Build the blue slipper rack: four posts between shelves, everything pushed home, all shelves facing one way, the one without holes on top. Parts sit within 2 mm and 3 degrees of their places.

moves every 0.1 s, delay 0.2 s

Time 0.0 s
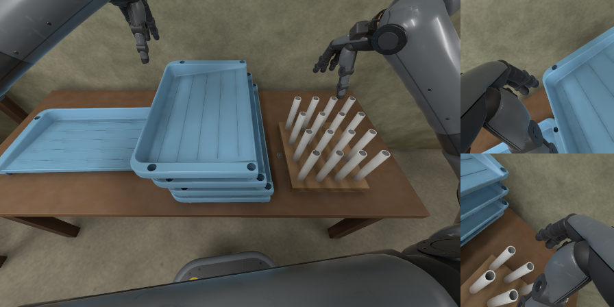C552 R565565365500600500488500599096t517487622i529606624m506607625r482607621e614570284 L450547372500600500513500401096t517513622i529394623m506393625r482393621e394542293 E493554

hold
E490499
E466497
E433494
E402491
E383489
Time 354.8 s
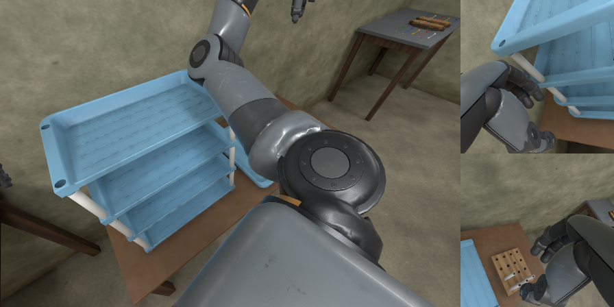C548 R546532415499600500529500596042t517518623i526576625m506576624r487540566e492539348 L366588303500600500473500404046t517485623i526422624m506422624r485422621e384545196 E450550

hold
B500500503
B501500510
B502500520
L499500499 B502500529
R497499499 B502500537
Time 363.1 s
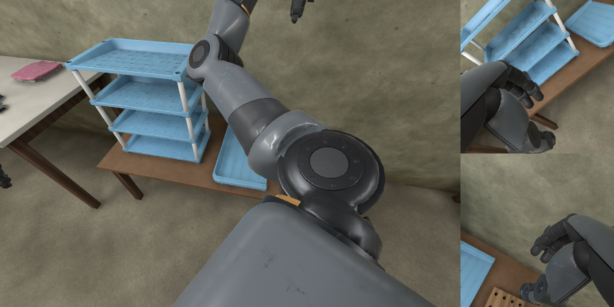C548 R546532415499600500529500596042t517518623i526576625m506576624r487540566e492539348 L366588303500600500473500404046t517485623i526422624m506422624r485422621e384545196 E450550

R536508475500507500500
R541511471500509500500
R542516470500509500500
R540521471499509500500
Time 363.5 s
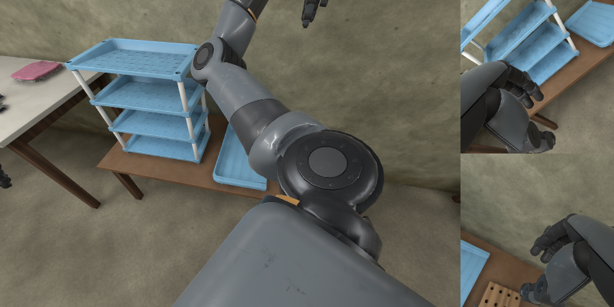C548 R558535407500600500537500593042t517518623i526576625m506576624r487540566e495543350 L366588303500600500473500404046t517485623i526422624m506422624r485422621e384545196 E450550

R538527473499510500500
R536532475500510500500
R533536477500509500500
R529540479499508499500
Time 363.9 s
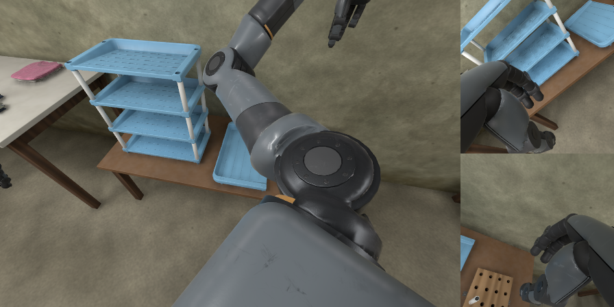C548 R575545395499600500550500587042t517518623i526576625m506576624r487540566e500550352 L366588303500600500473500404046t517485623i526422624m506422624r485422621e384545196 E450550

R526543481499508499500
R524545483499509500500e502520497
R521546485500508500500
R519548486500507499500
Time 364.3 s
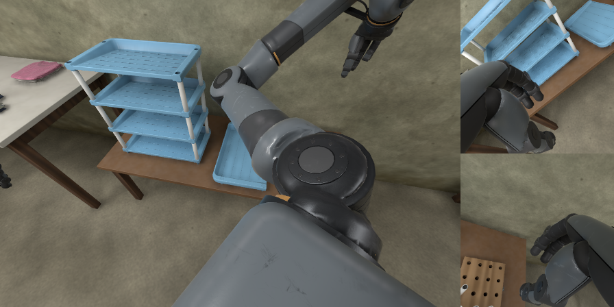C548 R588563386499600500560500580042t517518623i526576625m506576624r487540566e502559351 L366588303500600500473500404046t517485623i526422624m506422624r485422621e384545196 E450550

R517549487500507499500
R515550489500507500500
R514551490499507500500
R512552491499507500500
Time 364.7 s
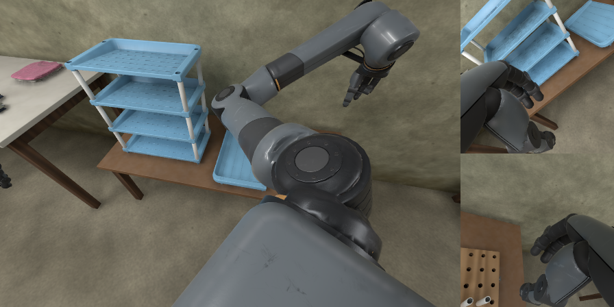C548 R596584380499600500569500573042t517518623i526576625m506576624r487540566e502569348 L366588303500600500473500404046t517485623i526422624m506422624r485422621e384545196 E450550

R510552492500506500500
R509552493500506499500
R508553494500506499500
R507553494500505500500
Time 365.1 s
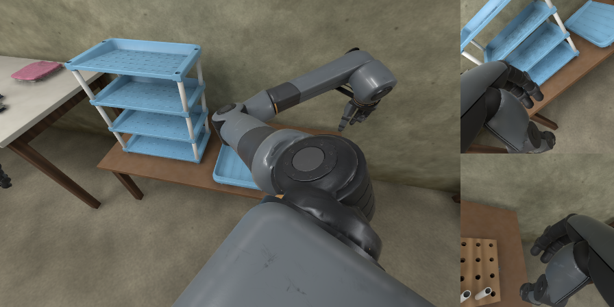C548 R601607376499600500576501566042t517518623i526576625m506576624r487540566e501579343 L366588303500600500473500404046t517485623i526422624m506422624r485422621e384545196 E450550

R506553495500505500500e500516490
R506553496500506499500e500515490
R505553496500505499500
R504553496500504500500
